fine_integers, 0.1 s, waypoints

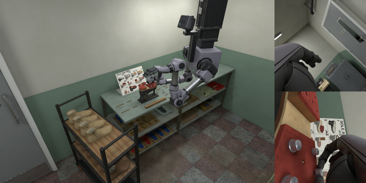R 399 -449 193, -3 -63 -78, 97 -22 14, 4, tips 16 32 108, 22 56 110, 5 44 65, -12 42 57, -28 39 52. L 513 339 673, 63 20 -75, -77 -1 -64, 96, tips 15 12 123, 26 -105 124, 5 -106 125, -16 -106 122, -40 -102 103. Base. Camera 679 1362 1232, -5 -84 -54, -100 9 -3
39922,-44876,19316,20375,15531,-5836,363,1587,3166,10825,2170,5646,11002,500,4411,6457,-1164,4173,5742,-2755,3930,5179,51349,33936,67301,-18254,16739,-4569,9600,1503,1199,12308,2592,-10543,12444,500,-10619,12530,-1612,-10633,12168,-3972,-10202,10318,0,0,0

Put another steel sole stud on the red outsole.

39942,-44896,19407,20373,15531,-5836,635,1595,3002,10729,2179,5937,11013,500,4412,6535,-1139,4046,5849,-2722,3891,5215,51355,33930,67383,-18290,16755,-4552,9600,1500,1196,12309,2592,-10541,12444,500,-10617,12530,-1612,-10633,12168,-3972,-10201,10319,2,4,0
